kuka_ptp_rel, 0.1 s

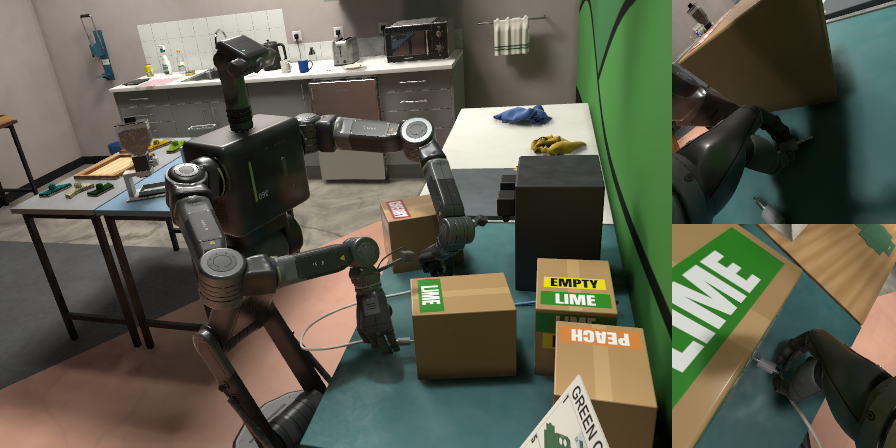R joints 71 31 -88 96 51 -87 127, 496 -117 55, -2 35 -94, 55 -78 -30, 18, tips 15 30 124, 24 63 125, 7 61 125, -10 40 66, -22 39 60. L joints 87 22 -125 69 -68 93 25, 429 235 19, 3 12 -99, 95 -32 -1, 12, tips 15 -34 124, 24 -61 125, 6 -60 125, -10 -43 56, -22 -42 51. Torso joints 371. Base. Camera 1151 -979 857, -61 68 -42, 78 62 -13

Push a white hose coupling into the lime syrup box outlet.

R: GRIP(10.4)
R: SET_index({index_x 0.0, index_y -1.1, index_z 0.0})
R: SET_middle({middle_x 0.0, middle_y -0.9, middle_z -0.1})
L: GRIP(0.2)
